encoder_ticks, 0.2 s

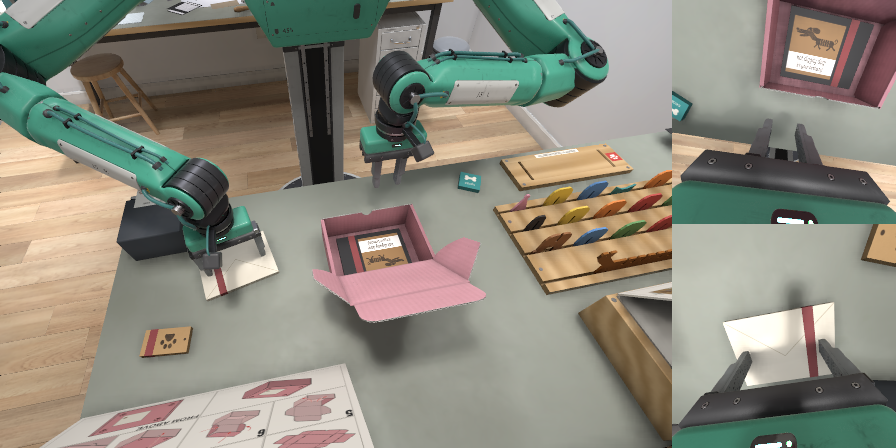R joints 64 51 -89 107 68 -76 44, 521 -258 21, 1 0 -100, 24 -97 0, 99. L joints 58 30 -75 119 64 -101 83, 443 73 105, 1 0 -100, 1 -100 0, 34. Torso joints 698. Base. Camera 881 -108 579, -59 10 -80, 19 98 -2
2778,2633,1037,3262,2824,1180,2548,99,2710,2389,1190,3400,2777,902,2994,34,698,0,0,2048

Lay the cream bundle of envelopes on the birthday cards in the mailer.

2773,2599,1009,3324,2783,1156,2635,100,2710,2389,1190,3400,2778,902,2993,34,698,0,0,2048
